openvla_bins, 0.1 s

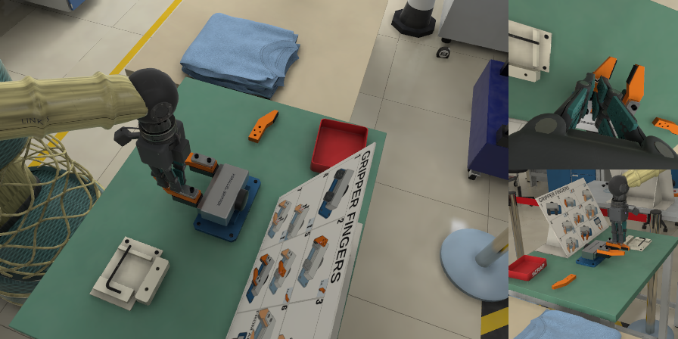R -170 20 830, -3 59 81, 37 -74 56, 8. Camera 787, 2 -59 -81

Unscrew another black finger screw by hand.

128 130 126 128 104 95 0
